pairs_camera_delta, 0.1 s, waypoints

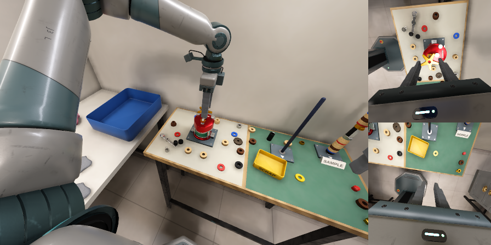R 389 99 293, 0 74 68, 93 25 -27, 29. L 91 -53 578, 0 74 67, 31 -64 70, 59. Base. Camera 1319, 0 -74 -67

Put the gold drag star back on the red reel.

R: position x=+0 y=+0 z=+0 rotation rx=-0.1 ry=+0.2 rz=-0.2 | L: position x=-2 y=+11 z=+13 rotation rx=+0.1 ry=-1.9 rz=-1.5 grip=-10 | base forward=+0 left=-1 turn_left=+0.0
